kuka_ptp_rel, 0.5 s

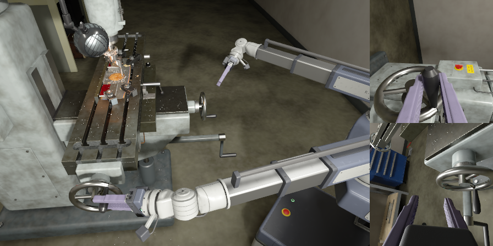R joints 2 145 169 59 -94 -27, 752 13 884, -5 86 -51, 44 -44 -79, 42. L joints 57 112 132 61 -29 -151, 605 827 949, 84 50 -24, 17 17 97, 24. Torso joints 516. Camera 205 952 1551, 48 -58 -66, -77 -64 0

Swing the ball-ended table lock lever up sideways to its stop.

L: PTP_REL {A1 -1.26, A2 40.8, A3 40.4, A4 -2.84, A5 0.77, A6 3.18}
L: GRIP(18.6)
